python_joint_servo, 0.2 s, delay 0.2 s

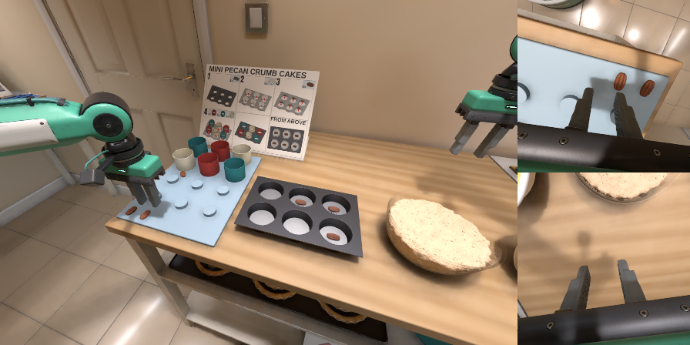R joints 133 70 -112 96 -74 106 -135, 520 -482 1014, 0 0 -100, 32 95 0, 36. L joints 121 55 -111 119 108 -86 46, 488 254 904, 0 -1 -100, 25 97 -1, 27. Torso joints 452. Base. Head -1 38. Camera 140 -2 1255, 79 -2 -62, -2 -100 0
right.servo_j([2.319, 1.215, -1.958, 1.675, -1.292, 1.857, -2.363])
right.gripper.move(0.036)
left.servo_j([2.114, 0.961, -1.937, 2.076, 1.878, -1.497, 0.800])
left.gripper.move(0.027)
torso.move(0.452)
base.move(0.000, 0.000, 0.000)
head.move(-0.021, 0.662)

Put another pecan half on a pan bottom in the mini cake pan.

left.servo_j([2.110, 1.015, -1.944, 2.075, 1.860, -1.526, 0.655])
